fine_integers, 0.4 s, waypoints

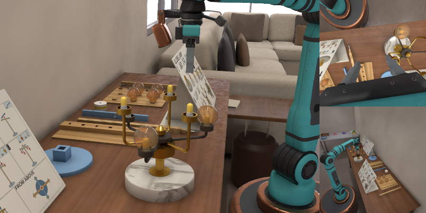R 356 423 295, -1 1 -100, -38 92 1, 73. Base. Camera -48 1437 537, 42 -85 -32, -89 -45 2
35630,42329,29541,6100,-30717,-131,7270,0,0,0

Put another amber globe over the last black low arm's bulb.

46845,30401,30415,5992,-30827,-23,7270,-13,2,-1
